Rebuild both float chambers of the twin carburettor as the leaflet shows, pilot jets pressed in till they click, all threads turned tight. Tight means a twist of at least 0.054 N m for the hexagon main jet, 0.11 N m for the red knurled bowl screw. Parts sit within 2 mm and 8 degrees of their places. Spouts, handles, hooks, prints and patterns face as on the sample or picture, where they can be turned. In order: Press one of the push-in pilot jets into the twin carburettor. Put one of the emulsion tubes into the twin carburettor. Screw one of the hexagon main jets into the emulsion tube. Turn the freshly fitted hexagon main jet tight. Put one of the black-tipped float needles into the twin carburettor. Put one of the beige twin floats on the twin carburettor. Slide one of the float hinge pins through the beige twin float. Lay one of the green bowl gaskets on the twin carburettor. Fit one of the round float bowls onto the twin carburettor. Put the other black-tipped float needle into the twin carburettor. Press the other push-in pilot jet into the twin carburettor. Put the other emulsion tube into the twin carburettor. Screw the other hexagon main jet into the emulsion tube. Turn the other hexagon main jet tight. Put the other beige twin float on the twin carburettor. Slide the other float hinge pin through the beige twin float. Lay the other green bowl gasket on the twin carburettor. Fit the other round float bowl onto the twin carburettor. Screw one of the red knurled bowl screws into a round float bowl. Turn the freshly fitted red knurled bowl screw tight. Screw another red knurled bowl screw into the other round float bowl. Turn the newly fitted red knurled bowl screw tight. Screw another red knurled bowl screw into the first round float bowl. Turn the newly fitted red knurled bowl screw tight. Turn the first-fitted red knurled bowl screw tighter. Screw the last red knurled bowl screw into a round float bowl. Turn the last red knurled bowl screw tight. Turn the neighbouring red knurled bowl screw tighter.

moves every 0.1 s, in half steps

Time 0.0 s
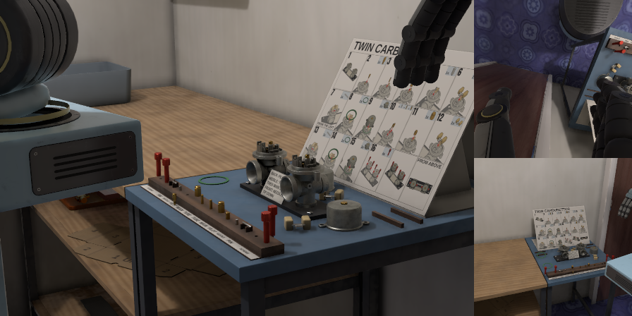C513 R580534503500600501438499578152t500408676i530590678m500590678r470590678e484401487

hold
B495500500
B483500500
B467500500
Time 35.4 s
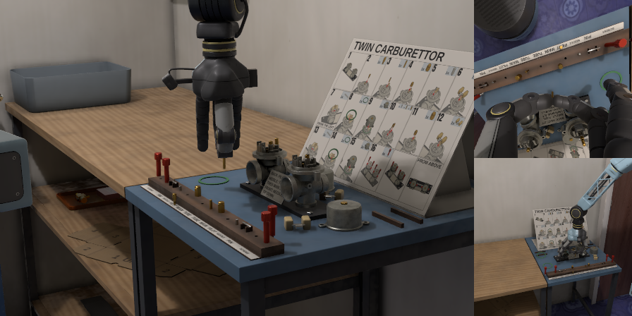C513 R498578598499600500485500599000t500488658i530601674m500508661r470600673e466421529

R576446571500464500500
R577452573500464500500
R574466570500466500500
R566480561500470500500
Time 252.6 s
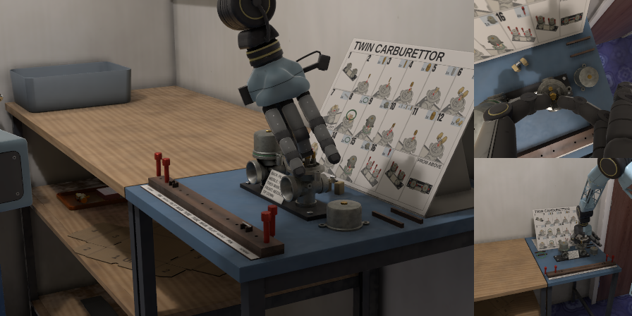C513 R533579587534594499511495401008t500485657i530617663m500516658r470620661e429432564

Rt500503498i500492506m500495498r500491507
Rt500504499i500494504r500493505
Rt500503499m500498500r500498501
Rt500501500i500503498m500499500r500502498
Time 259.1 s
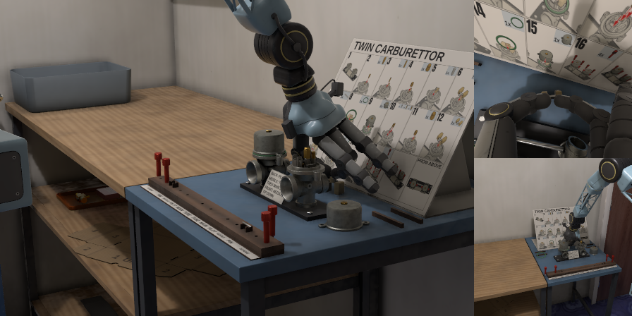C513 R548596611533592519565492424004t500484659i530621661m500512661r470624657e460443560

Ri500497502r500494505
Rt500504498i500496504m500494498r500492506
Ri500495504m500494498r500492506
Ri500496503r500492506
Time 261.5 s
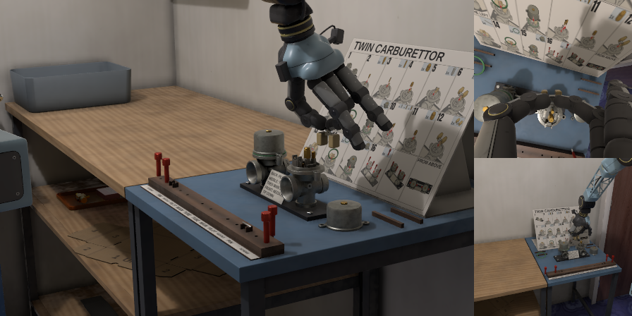C513 R543568594529595515563493423003t500484658i530607671m500511660r470595676e449423546

R478456424493504508500
R477464421493504508500
R480472418495504509500
R479486415493504508500
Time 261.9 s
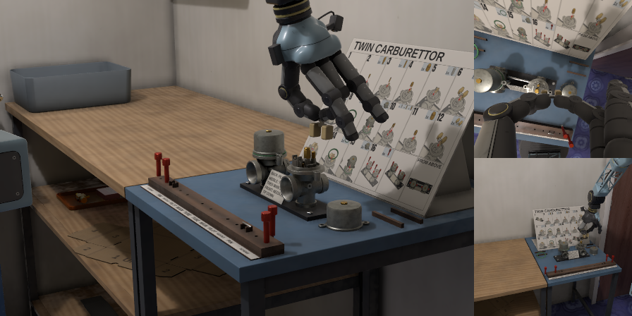C513 R539561578524596511561494421003t500484658i530607671m500511660r470595676e445415537

R479500415493504508500
R478522419493504508500
R482538427495504509500
R484558440496504507500
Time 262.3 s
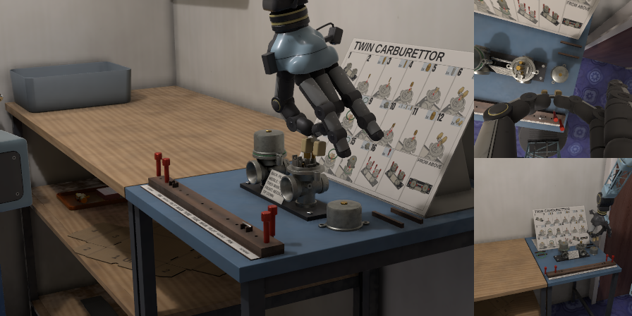C513 R535564564520598507560494420003t500484658i530607671m500511660r470595676e446412531

R488572452496504505500
R490582465497502503500
R493584477
R496582486
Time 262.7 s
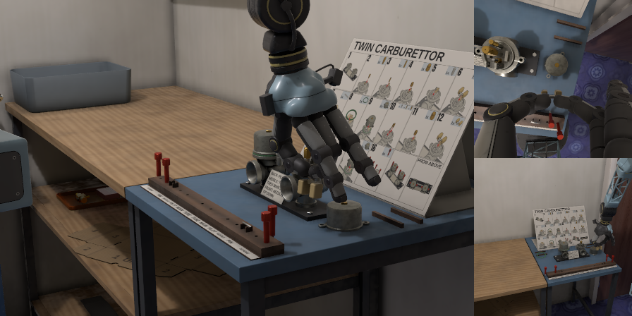C513 R533582556518598505559494419003t500484658i530607671m500511660r470595676e455417533

R496572492
R499552496
R500532500500500500500
R500514500
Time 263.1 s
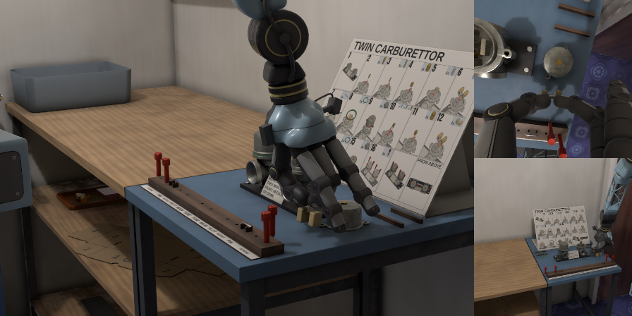C513 R532592555518598505559494419003t500484658i530607671m500511660r470595676e463423536

R500504500
hold
hold
hold
R500508500
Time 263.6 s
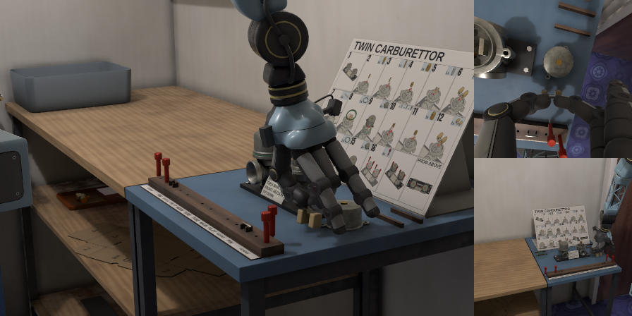C513 R532592555518598505559494419003t500484658i530607671m500511660r470595676e463423536

R501516498
R501518498
R499514497
R495508496
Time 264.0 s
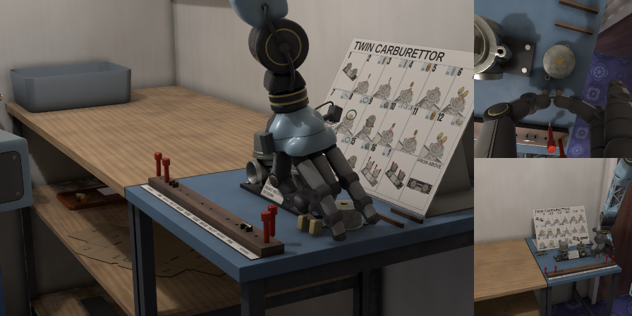C513 R532595555518598505559494419003t500484658i530607671m500511660r470595676e465425536

R490504493
R489502490
R489500490
R487502489
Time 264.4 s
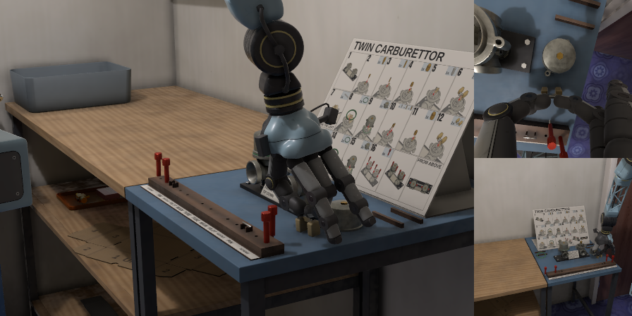C513 R531595554518598505559494419003t500484658i530607671m500511660r470595676e465424535

R487502489
R486504491
R490504493
hold
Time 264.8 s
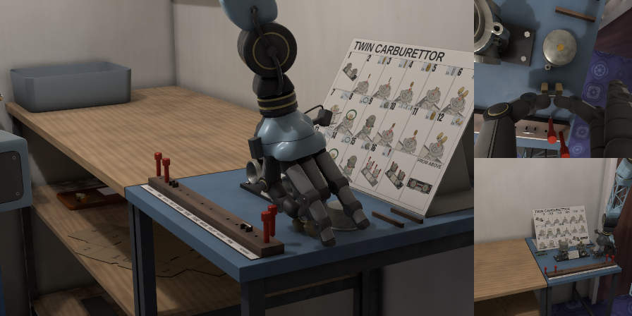C513 R528596552518598505559494419003t500484658i530607671m500511660r470595676e465423534

hold
hold
R495504496
R492506493
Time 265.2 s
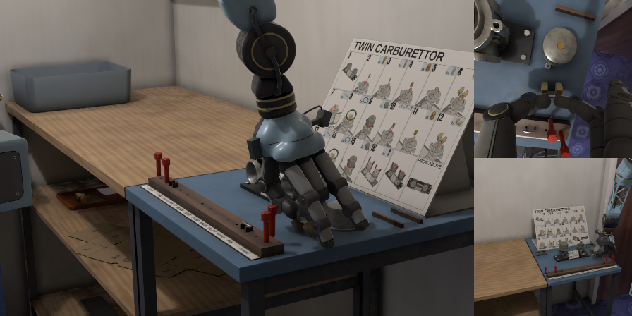C513 R527596551518598505559494419003t500484658i530607671m500511660r470595676e465423533

R490508493
R494508494
R494508494
R493508496
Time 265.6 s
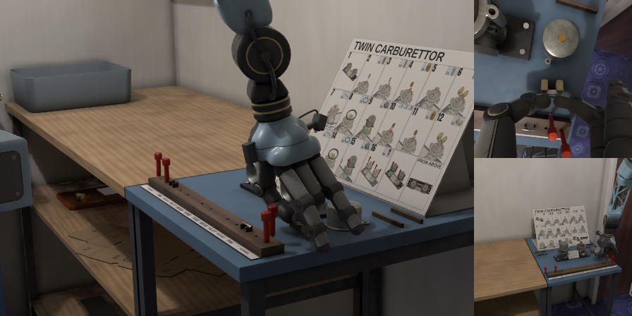C513 R526597550518598505559494419003t500484658i530607671m500511660r470595676e466423533

Rr500501500
Rt500503499i500502498m500495497r500504498
Rt500502499i500505497m500496498r500507497
Ri500507495r500510495
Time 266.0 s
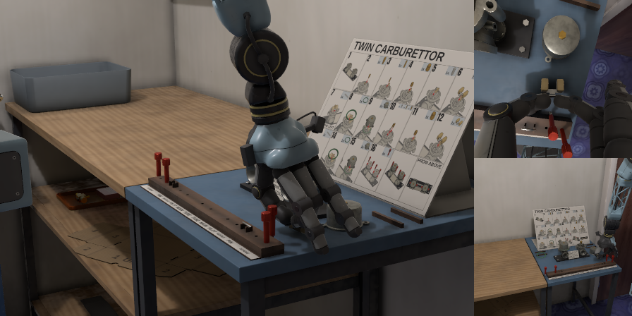C513 R525598550518598505559494419003t500484658i530606671m500511660r470598675e467423532

Rr500509495
Rt500501500i500502498m500498499r500502499
Rt500501500i500496503m500499500r500494503
Rt500499500m500501500
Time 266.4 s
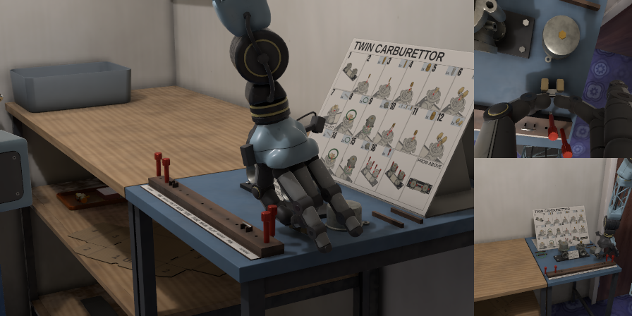C513 R525598550518598505559494419003t500484658i530608671m500511660r470603672e467423532

hold
Rt500498500m500502500
R501500498t500496500i500508494m500506500r500511494
Rt500493500i500509493m500509500r500516490
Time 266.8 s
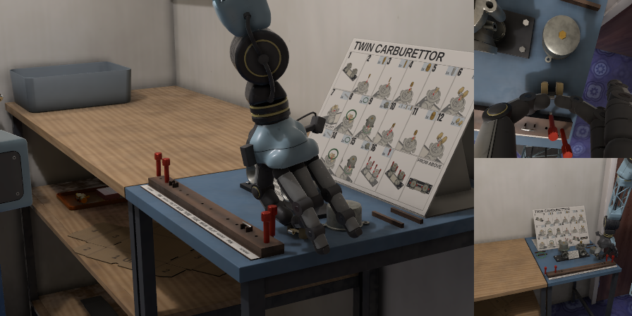C513 R525598550518598505559494419006t500483658i530607671m500512660r470599674e467424532

Rt500490500i500510493m500511500r500516490
Rt500488501i500512491m500511500r500514490
Rt500488500i500510492m500511499r500511492
Rt500488501m500511500r500508494
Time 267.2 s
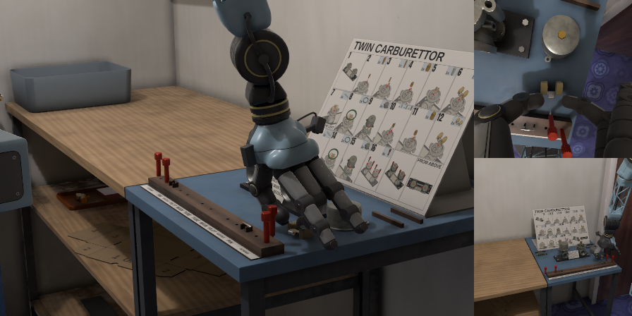C513 R525598549518598505559494419032t500471659i530621660m500526660r470620661e467424532

Rt500492501i500503497m500508500
hold
Rt500499500r500501499
R500498500t500500499i500504497
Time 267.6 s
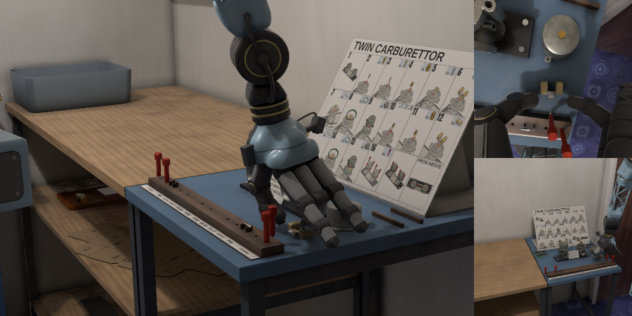C513 R525598549518598505559494419047t500463659i530621660m500534660r470624658e467424532

R500494500
R501488503498500506500i500503497
R506482506494500513500
R511478510488500519500
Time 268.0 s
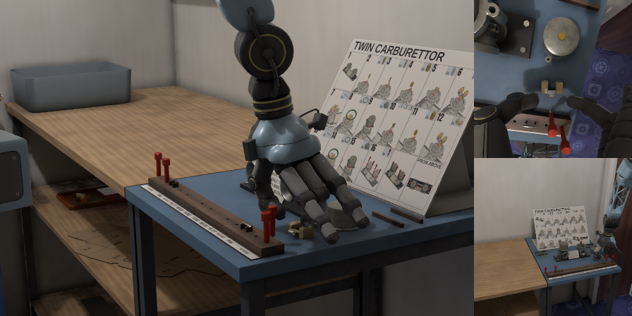C513 R525596550515599504559494419046t500464658i530625657m500534660r470623658e465423534

R515478513485498520500
R511482510488498517500
hold
R503498499499500504500
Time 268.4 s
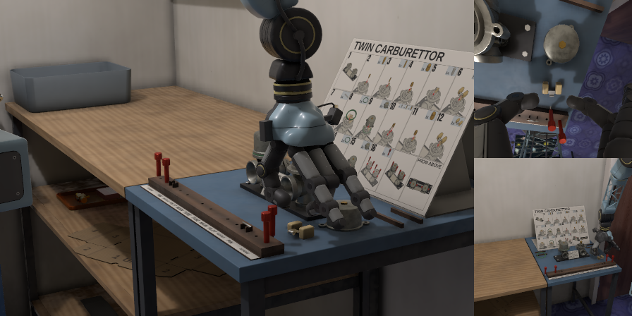C513 R527592551503600496560495420046t500464658i530625657m500534660r470623658e462426540

hold
R500500500
R500502500
R501508503
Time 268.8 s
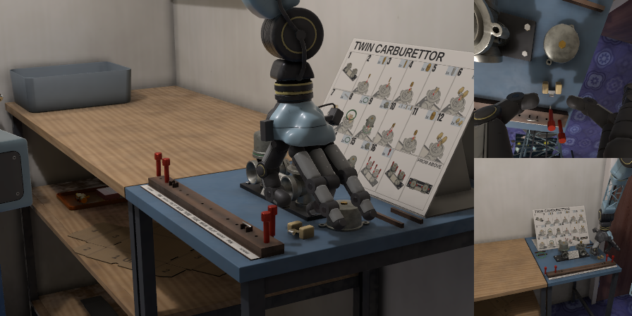C513 R527593551502600496560496420046t500464658i530625657m500534660r470623658e463426540

R503518505500502500500
R503528505
R502534501
R500528500
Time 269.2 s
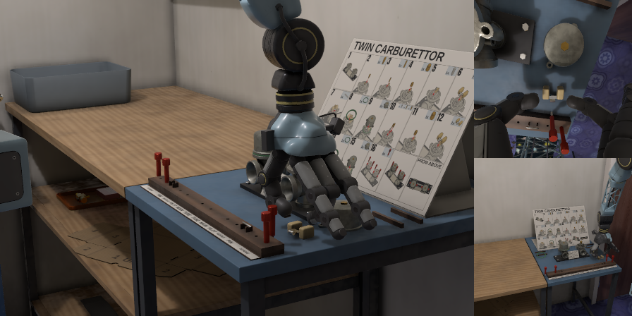C513 R528597552502600496559496420046t500464658i530625657m500534660r470623658e465430542

R500520500
hold
R500502500
hold
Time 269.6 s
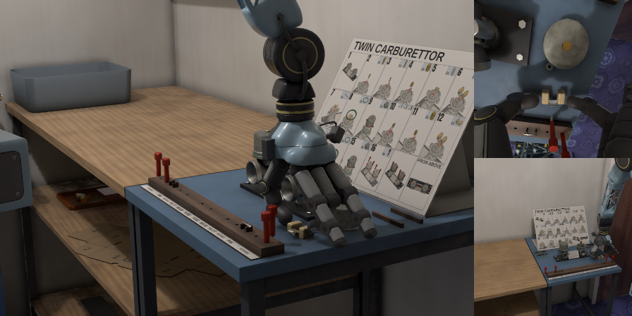C513 R528600552502600496559496420046t500464658i530625657m500534660r470623658e467431543

hold
Rt500502500m500496500
Rt500504500m500495500
Rm500495500
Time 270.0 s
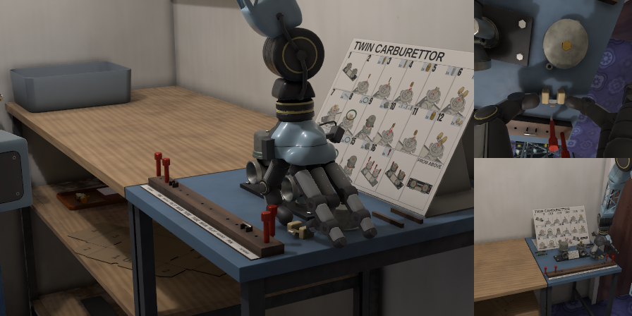C513 R528600552502600496559496420041t500466658i530625657m500530660r470623658e467431543

Rt500503500m500495500
Rt500506500m500495500
Rm500495500
Rt500500499m500499500
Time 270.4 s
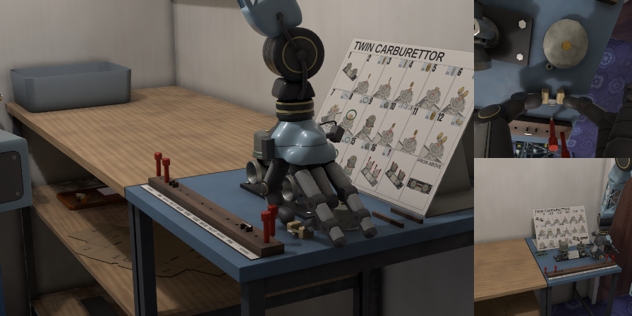C513 R528600552502600496559496420034t500470659i530625657m500527661r470623658e467431543

Rt500500499i500498502m500496498r500500499
Rt500501498i500493506m500494497r500498502
Rt500502499i500493506m500495498r500496503
R500498500t500504499i500492506m500494498r500496503
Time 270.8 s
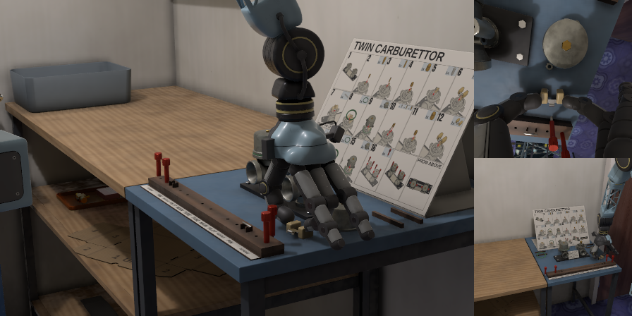C513 R528600552502600496559496420034t500469658i530619662m500526660r470618663e467431543

R500492500i500492506m500493498r500495504
R500480500t500505498i500492506m500492497r500497502
R500466500t500506498i500492505m500491497r500497502
R501468498i500492505r500497502
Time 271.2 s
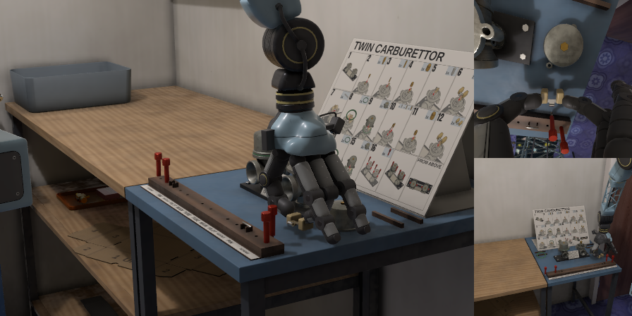C513 R528595552502600496559496420033t500469658i530609669m500526660r470609670e465429542

R499482497i500492505
Ri500492505r500501499
R500500500i500492504r500501499
hold
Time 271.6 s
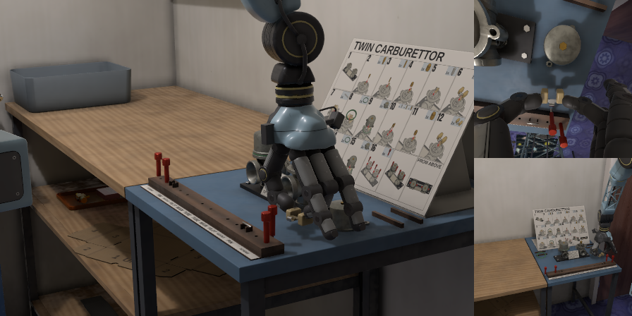C513 R528594552502600496559496420033t500469658i530599674m500526660r470604673e463427541

R502498501i500496502m500491496
R502488507i500496502
R501472515500502500500
R503450537500506500500
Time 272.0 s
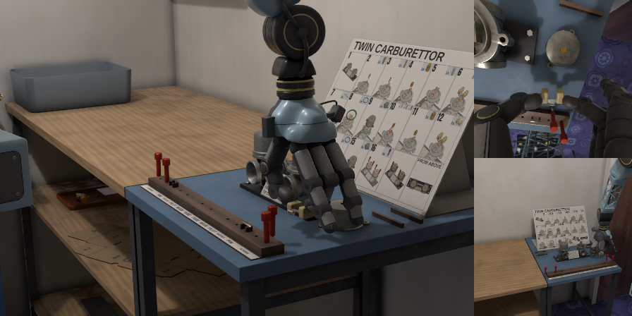C513 R528591554502600496559496419033t500469658i530595676m500526660r470603674e462426541

R507432557500508500500
R511422575500510500500
R512422581500510500500
R512428586502512501500
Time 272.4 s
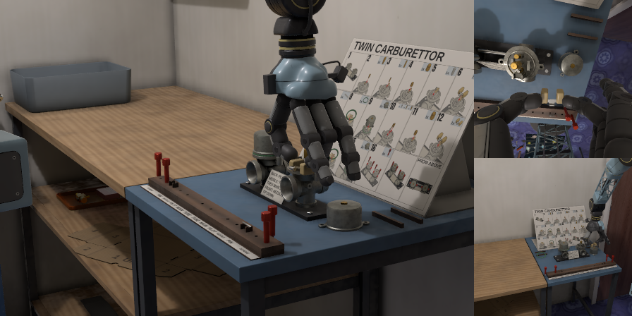C513 R530576569502600496553496415033t500469658i530595676m500526660r470603674e453423544

R513436588503512499500
R512460586503512499500
R511486577502510501500
R509512551
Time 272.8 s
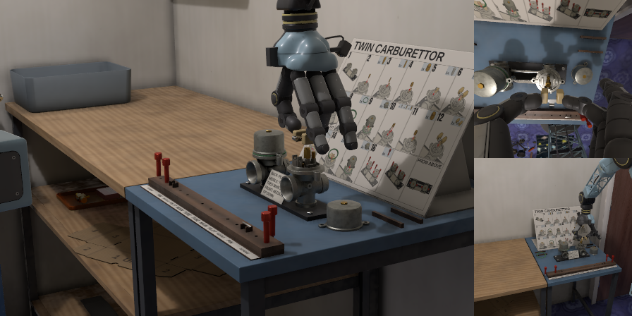C513 R532569584502600497547497412033t500469658i530595676m500526660r470603674e449425549

R505522525
R501518504
R501508498501500498500
R501500498
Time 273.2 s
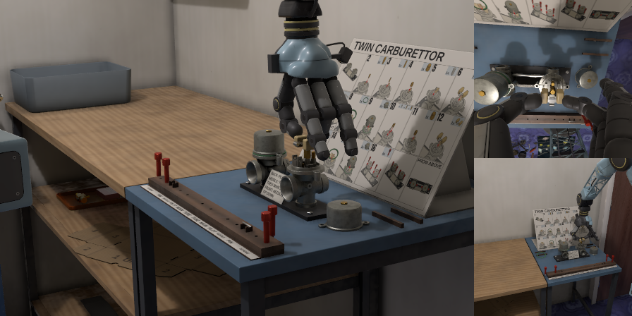C513 R533572587502600497546497411033t500469658i530595676m500526660r470603674e450428551

hold
hold
R503510499
R503520499
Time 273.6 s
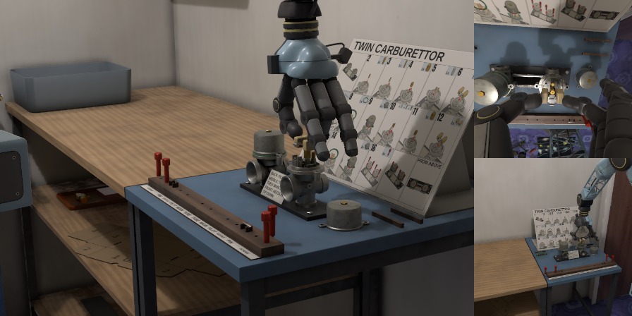C513 R533573587502600498546497411033t500469658i530595676m500526660r470603674e450428552

R503526499
R500524500
R500520500
R500516500
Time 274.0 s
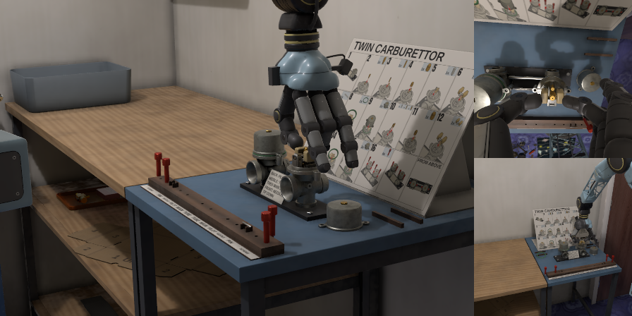C513 R533578587502600497546497411033t500469658i530595676m500526660r470603674e452431553

R500510500
R500508500
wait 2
R498502499
hold
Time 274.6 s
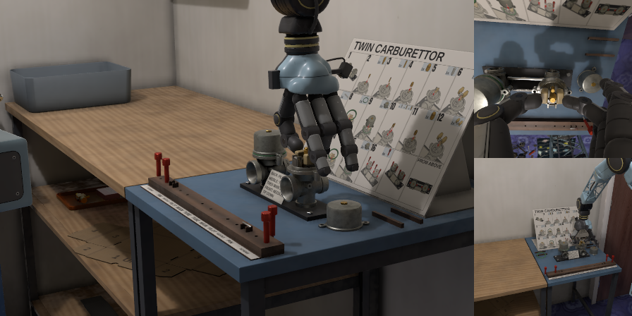C513 R533579587502600498546497411033t500469658i530595676m500526660r470603674e452431554

R497502497
R497502497
R498502499
R500502500
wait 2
Rt500503499m500495498r500503498
R500498500t500500501m500499500r500501500
R500492500t500499500m500501500
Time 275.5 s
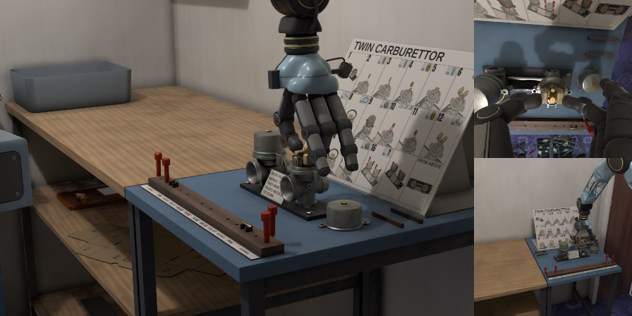C513 R533578587502600498546497411034t500469658i530595676m500526660r470602674e452431553

R500484500
Rt500498500i500502499m500502500r500502499
R500492500t500497500i500515492m500505500r500511492
Rt500498500i500520488m500504500r500512492
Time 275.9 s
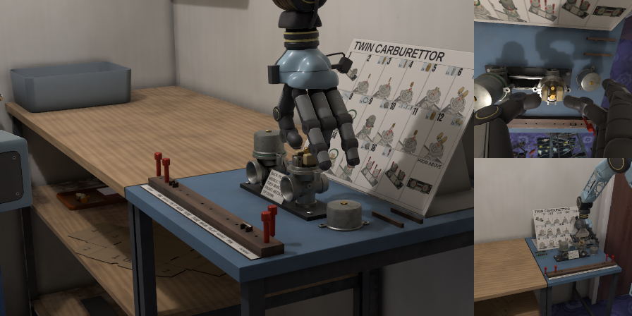C513 R533576587502600498546497411039t500467658i530603673m500529660r470608670e451430553

Ri500520487r500515488
Ri500516489
R496500494500494500500t500506500i500512491m500496500r500512490
R488498484498482499500t500510500m500492500
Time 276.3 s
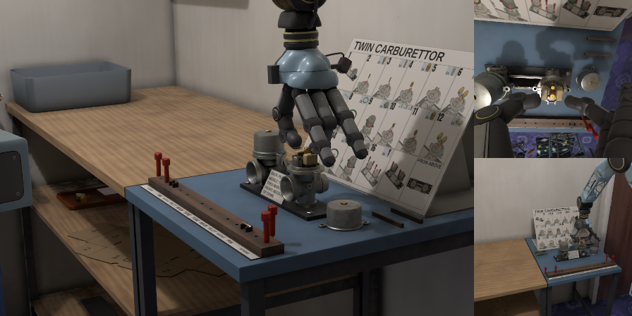C513 R533576586502600497548497413037t500469658i530623658m500529660r470619662e451430553

R474502462498456499500t500512500m500489500
R457514438496426499500t500510500m500489500
R444526419495404496500t500498499m500498499r500501499
R438534413496396494500t500500498i500497503m500496497r500498502
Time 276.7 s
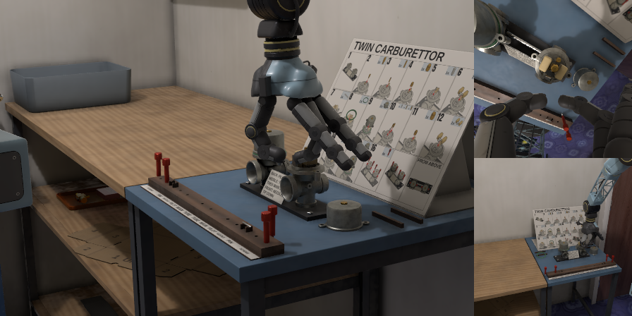C513 R525579576505600497581494441018t500478658i530625657m500519660r470624658e452423544

R437540415496398494500t500498500i500500499m500497500r500501499
R440544413498400493500t500503500i500501499m500497501
R443546416498402493500t500505500i500502498
R447544422499410496500t500502499m500499499
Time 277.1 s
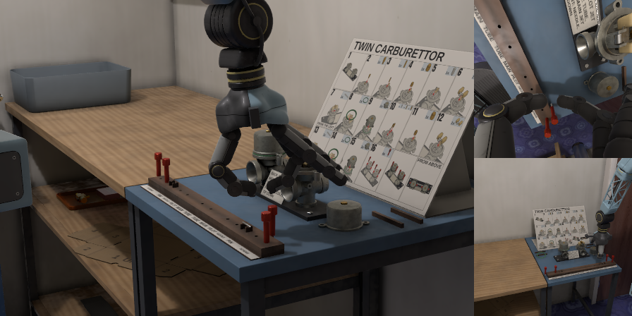C513 R512588557512599502598488516014t500479658i530625657m500517660r470623659e456416530

R457542438499426497500t500501500m500499500
R471534459501452498500t500499500
R486522479503474499500t500501500i500499501m500497499r500501499
R494510492t500501500i500501500m500501500r500502498
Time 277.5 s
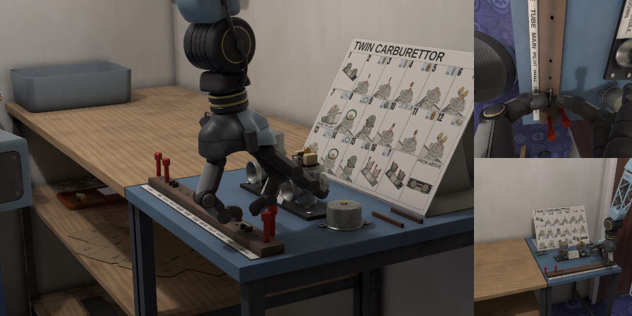C513 R507594550512599507588486546012t500479658i530624657m500515660r470623659e464416523

R499504497499498502500t500502500m500501500
Rt500502500r500503497
hold
hold
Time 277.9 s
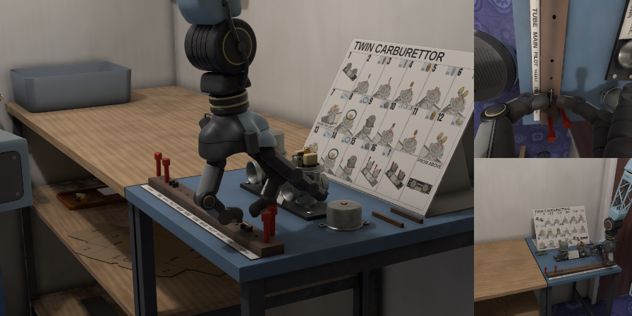C513 R506594550511599506588487546012t500481658i530624658m500516660r470622659e465417522

R501506498
R501512498
R501518498
R500516500
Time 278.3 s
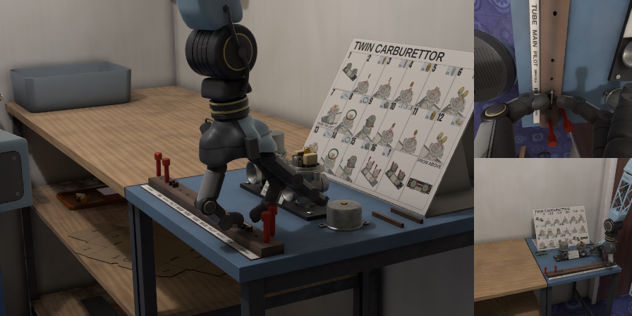C513 R506597549511599506588487546012t500481658i530624658m500516660r470622659e466418523

R500512500
hold
hold
hold
Rt500503500m500498500r500503498
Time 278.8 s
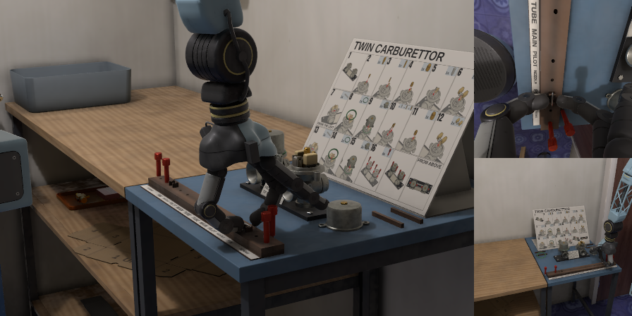C513 R506598549511599506588487546012t500481658i530624658m500516660r470622659e467419524

Rt500505500m500495500
hold
Rt500499500m500495500
Rm500495500
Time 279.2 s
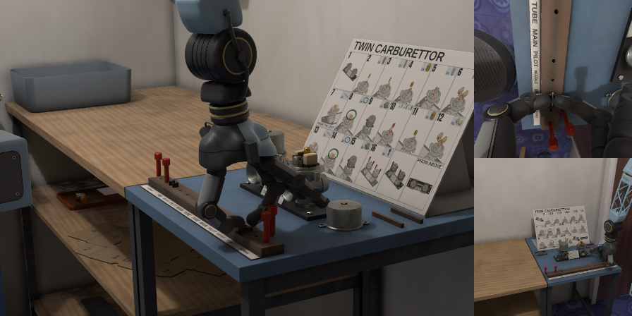C513 R506598549511599506588487546004t500483658i530624658m500511660r470624657e467419524

Rm500495500
Rt500502499i500500499m500498499r500500501
Rt500507497i500498502m500494496r500495504
Rt500510496i500494505m500490493r500493506
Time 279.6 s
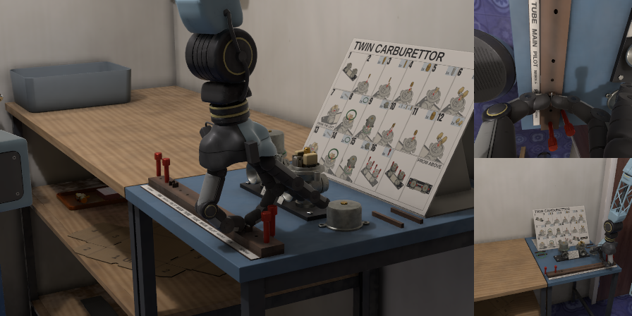C513 R506598549511599506588487546000t500484658i530621660m500506658r470621660e467419524

Rt500511495i500493506m500488493r500490508
Rt500511495i500491507m500491496r500493505
R504498501t500510495i500492506m500493498r500496503
R503496503t500507496m500497499
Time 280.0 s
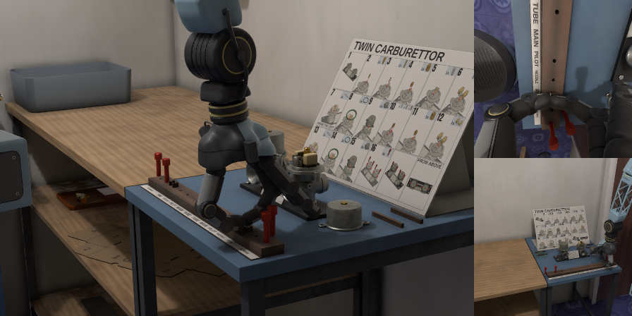C513 R506597549511599506588487546000t500485658i530612668m500504658r470608670e467419524

R503494503t500505498i500499501m500500501r500504497
R503490503t500504498i500502498r500506495
R504482501i500503497r500507495
R502480501t500504498i500504497m500498499r500508494
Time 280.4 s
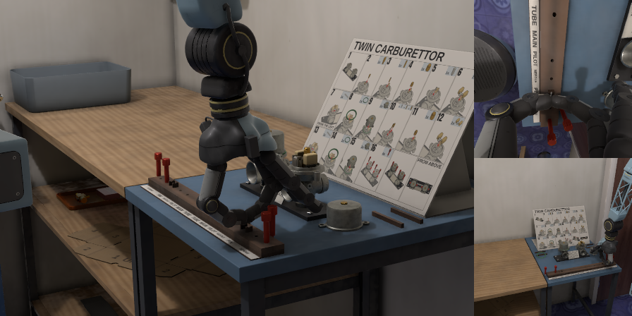C513 R507595549511599506588487546000t500488657i530612667m500505659r470611668e466418523

Ri500499500r500508494
Ri500499500
Ri500499500m500497498r500505496
hold
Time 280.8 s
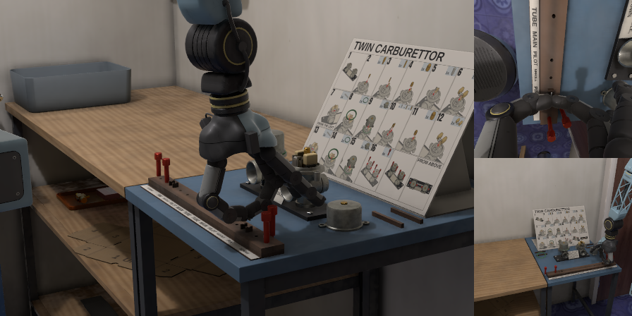C513 R507594549511599506588487546000t500488657i530612666m500506659r470615665e465417522

R498500499501500498500i500502499
R491498510504500493500
R480498523509500486500
R476504528507500485500
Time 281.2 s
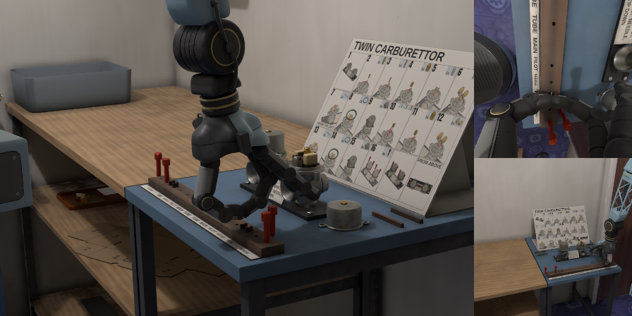C513 R505594551516598509587482545000t500488657i530614665m500506659r470615665e462416524

R481514525
R493520517
R498518506
R501510496
